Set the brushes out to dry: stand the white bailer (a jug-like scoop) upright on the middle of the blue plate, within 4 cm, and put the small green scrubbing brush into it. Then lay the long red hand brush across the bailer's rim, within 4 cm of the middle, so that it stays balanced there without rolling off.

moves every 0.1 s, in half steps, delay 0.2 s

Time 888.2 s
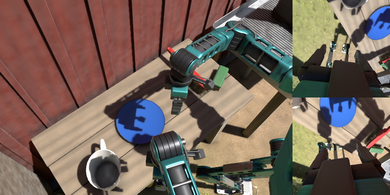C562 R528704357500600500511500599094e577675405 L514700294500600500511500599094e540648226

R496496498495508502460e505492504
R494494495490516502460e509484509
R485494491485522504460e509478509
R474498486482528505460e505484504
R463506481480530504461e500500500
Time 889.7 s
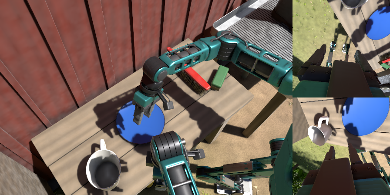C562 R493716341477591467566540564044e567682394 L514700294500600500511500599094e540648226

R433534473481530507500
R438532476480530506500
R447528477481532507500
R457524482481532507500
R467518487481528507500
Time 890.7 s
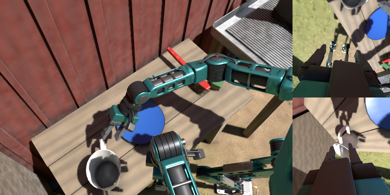C562 R468729331450576458581558509044e563693384 L514700294500600500511500599094e540648226

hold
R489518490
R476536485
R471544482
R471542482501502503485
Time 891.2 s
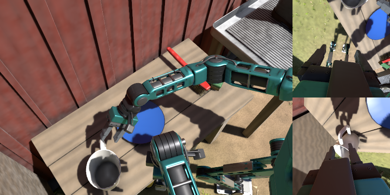C562 R466733329450576458581558509044e561694380 L513700294500600500511500599094e540648226

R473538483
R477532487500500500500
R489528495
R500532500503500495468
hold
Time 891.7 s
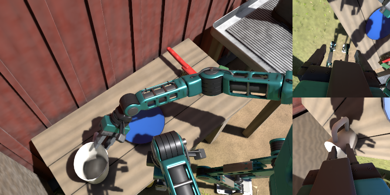C562 R459738325447574458579561508031e558695370 L514699294500600500511500599094e540648226

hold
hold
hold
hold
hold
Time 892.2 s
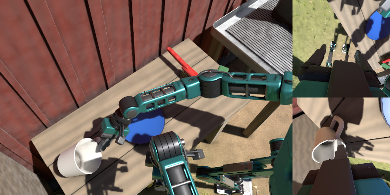C562 R459743325449575459580559508000e558696369 L514700294500600500511500599094e540648226

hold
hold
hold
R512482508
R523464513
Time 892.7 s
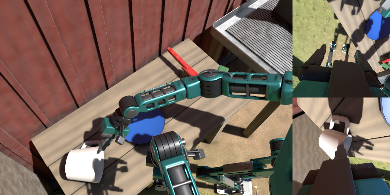C562 R459743325449576459581559508000e558696369 L513700294500600500511500599094e540648226

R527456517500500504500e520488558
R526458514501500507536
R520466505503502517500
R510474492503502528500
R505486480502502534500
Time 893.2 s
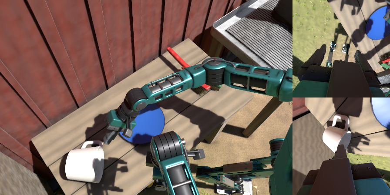C562 R466732328443572460576564509007e563694382 L514700294500600500511500599094e540649226

R502492472504502535500
R503498466504502535500
R502502463504502535500
R501506461504502535500
R497506463504504535500
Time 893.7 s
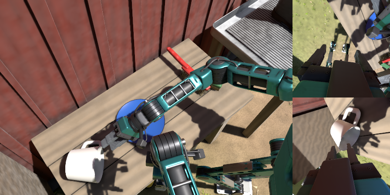C562 R467730321422551463551585510036e568703385 L514700294500600500511500599094e540649226

R495508469506504536500e519558463
R491508476505504533500
R492506485503502526500
R494504493502502519500
R496500498502502510500
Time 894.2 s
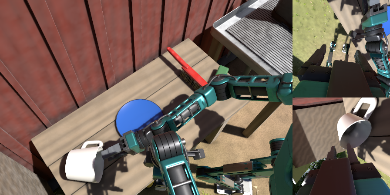C562 R465732313410527467524596512036e574718375 L513700294500600500511500599094e540648226

hold
hold
hold
R481506493
R460510486
R451512482
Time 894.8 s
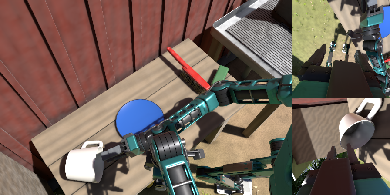C562 R464732312408523468520597512036e574720372 L514700294500600500511500599094e540648226

R451514482500500500480
R457512482
R465508486
R479504493
hold
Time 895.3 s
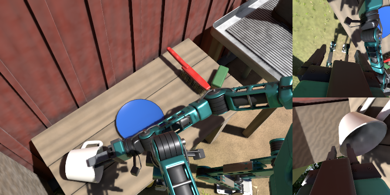C562 R452735307408523468520597512025e566716359 L513700294500600500511500599094e540648226

hold
R503500499500500500484
hold
hold
hold
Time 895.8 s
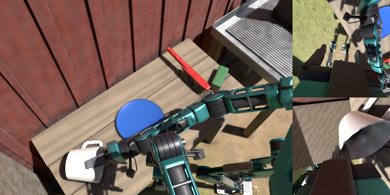C562 R450736307408523468520597512007e566715358 L513700294500600500511500599094e540648226

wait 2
R502478510499502497500
R506458520497504492500e488470545
R512452527493506481500
R514460535490510473500
R518464542489512471500
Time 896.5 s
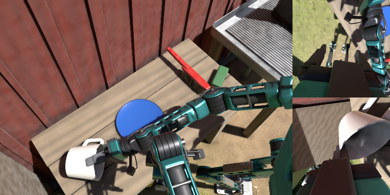C562 R451730310409527470525596510006e564710367 L514700294500600500511500599094e540648226

R521466545487512470500
R524466549487512470500
R525468551490512469500
R527472556488512468500
R528474559487514470500e506466538
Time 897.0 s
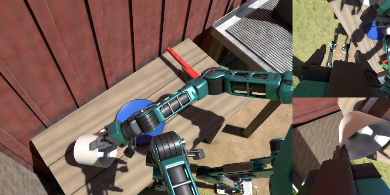C562 R457720322417550476552585495006e563699379 L513700294500600500511500599094e540648226

R529476560487514470500
R530480558488512468500
R529484560490512469500
R529488560489512471500
R529494560487514470500
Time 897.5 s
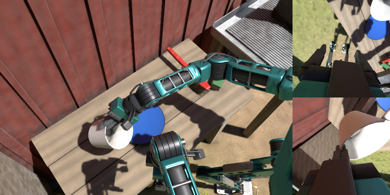C562 R465714338432570478573564479006e565691387 L513700294500600500511500599094e540649226

R530500558488514468500
R529506556488512468500
R527512550489512471500
R526520548489514471500
R524528542488514468500
